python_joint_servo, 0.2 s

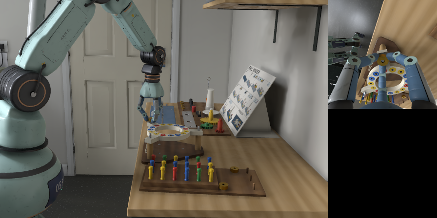R joints -42 25 106 -7 43 55, 335 324 106, -1 2 -100, 99 -14 -1, 21, tips 0 -18 146, 17 9 146, -16 9 146. Torso joints 243. Base. Camera 350 -990 485, 2 97 -25, 100 -2 2
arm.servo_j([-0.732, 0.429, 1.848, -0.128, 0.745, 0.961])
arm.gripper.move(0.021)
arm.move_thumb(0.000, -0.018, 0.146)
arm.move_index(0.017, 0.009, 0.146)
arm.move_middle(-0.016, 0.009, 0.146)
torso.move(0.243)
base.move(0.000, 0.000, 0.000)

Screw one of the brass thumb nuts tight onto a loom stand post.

arm.servo_j([-0.734, 0.427, 1.853, -0.134, 0.734, 1.413])
arm.gripper.move(0.006)
arm.move_thumb(0.001, -0.005, 0.140)
arm.move_index(-0.001, 0.001, 0.136)
arm.move_middle(-0.003, 0.002, 0.139)
